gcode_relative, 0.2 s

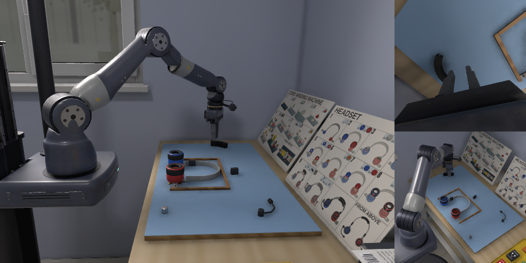R 540 352 80, -1 -1 -100, -37 -93 1, 29. Base. Camera 396 -834 409, 6 97 -25, 100 -6 1

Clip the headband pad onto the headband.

G91 G1 X17.4 Y30.5 Z-7.1 A0.0 B0.0 C-4.8 S29.1
